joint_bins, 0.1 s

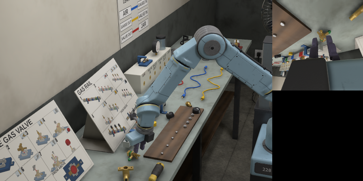R joints 60 43 -6 102 -22 31 -125, 264 -518 62, -10 -23 -97, 90 -43 1, 22. Torso joints 529. Base. Camera 1588 69 925, -84 -38 -39, -39 92 -5

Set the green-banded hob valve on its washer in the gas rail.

126 131 126 127 128 125 131 77 128 128 128 128
